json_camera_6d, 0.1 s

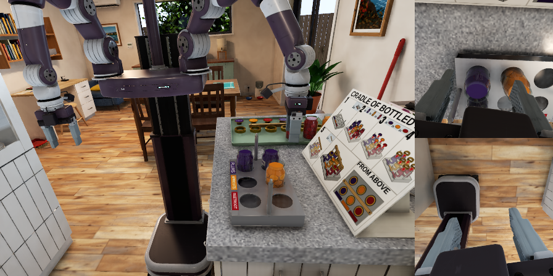R -480 14 758, 7 90 43, -99 11 -8, 67. L 268 -17 704, 7 91 42, -21 42 -88, 78. Base. Camera 480, -6 -90 -43
{"right": {"position": [-0.480, 0.014, 0.758], "rotation": [0.122, 0.425, -0.897, -0.990, 0.112, -0.081], "gripper": 0.067}, "left": {"position": [0.268, -0.017, 0.704], "rotation": [0.975, 0.029, -0.220, -0.212, 0.423, -0.881], "gripper": 0.078}, "base": [0.000, 0.000, 0.000]}

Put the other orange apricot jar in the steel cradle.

{"right": {"position": [-0.480, 0.014, 0.758], "rotation": [0.122, 0.425, -0.897, -0.990, 0.113, -0.081], "gripper": 0.067}, "left": {"position": [0.306, -0.037, 0.741], "rotation": [0.962, 0.050, -0.267, -0.262, 0.431, -0.864], "gripper": 0.078}, "base": [0.000, 0.000, 0.000]}
